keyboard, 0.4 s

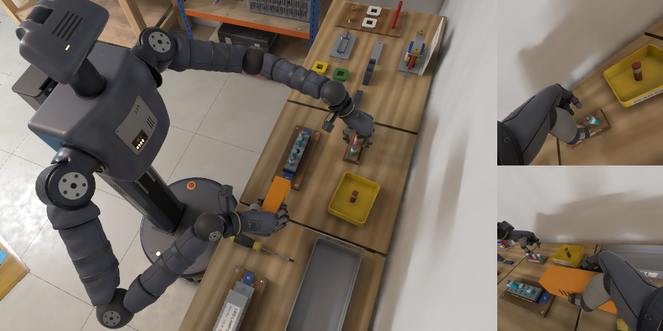R -36 919 370, 30 67 68, 92 0 -40, 41, tips 15 15 124, 21 71 125, 4 71 126, -13 71 122, -28 92 108. L 241 984 603, 0 100 1, -92 -1 40, 25, tips 15 -19 124, 15 -74 126, 7 -44 74, -10 -40 66, -22 -40 59. Base. Camera 1080, -10 87 48, 99 12 0

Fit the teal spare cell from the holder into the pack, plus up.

R> x15 thumb -1 0 0 ring -1 -1 0 little 3 1 0 L> a1 f34 l1 x12 thumb 1 -9 1 index 0 10 0
